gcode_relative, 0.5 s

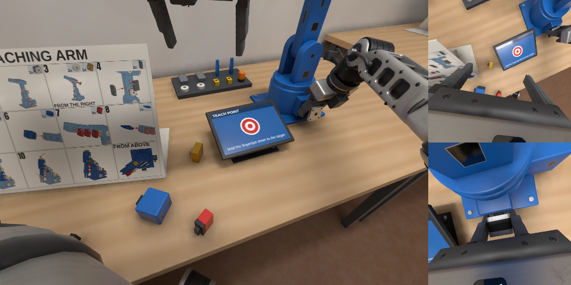R 674 -25 54, 28 29 -92, 70 -71 -1, 42. L 408 191 293, 32 4 -95, 13 -99 1, 110. Base. Head 25 45. Camera 111 34 395, 64 30 -71, 42 -91 0

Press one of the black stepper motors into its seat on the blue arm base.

T1 G91 G1 X-6.0 Y-5.1 Z-0.7 A0.0 B0.0 C0.0 S30.1
M100 (base) 0.4 0.2 0.1
